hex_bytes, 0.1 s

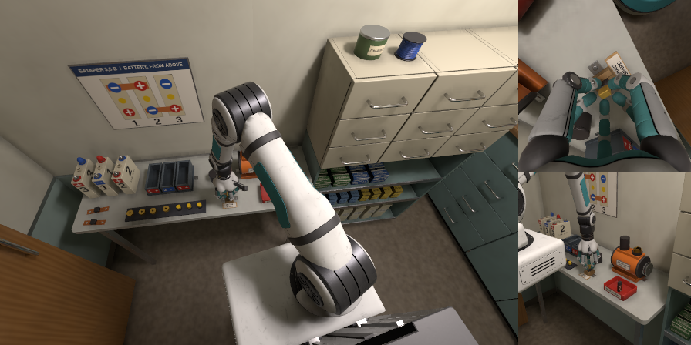R -140 921 521, 0 100 0, -99 0 -13, 28, tips 0 -22 146, 21 -7 145, 13 18 145, -13 18 145, -21 -7 145. Camera 1777, 0 82 57, 100 0 0

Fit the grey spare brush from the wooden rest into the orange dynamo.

806800805800800800CDB800800800800800800800800800800800800800800800
